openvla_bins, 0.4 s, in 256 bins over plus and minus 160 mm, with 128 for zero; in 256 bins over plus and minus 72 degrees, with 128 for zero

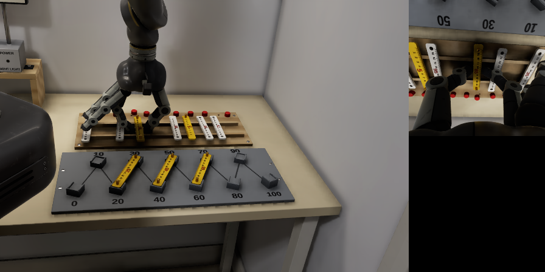R -160 -28 1003, -12 86 50, -97 0 -24, 21, tips 0 -23 175, 30 125 157, 0 21 178, -30 123 159. Camera 520, 10 -86 -50

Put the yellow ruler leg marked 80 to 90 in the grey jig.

128 128 128 128 128 128 26 128 131 127 128 126 129 128 125 127 128 127 128
